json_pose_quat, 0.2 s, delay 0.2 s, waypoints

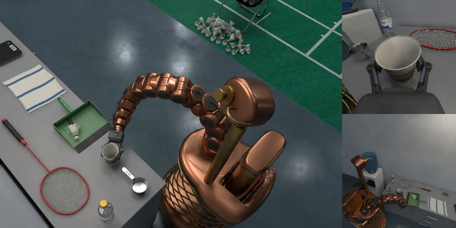R 383 443 75, -55 82 -17, 84 54 -10, 72. Camera -172 774 1383, 33 -47 -82, -72 -69 10
{"arm": {"position": [0.383, 0.443, 0.075], "rotation": [0.583, -0.393, -0.655, -0.275], "gripper": 0.072}}

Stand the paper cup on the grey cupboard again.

{"arm": {"position": [0.384, 0.442, 0.076], "rotation": [0.583, -0.394, -0.655, -0.275], "gripper": 0.095}}
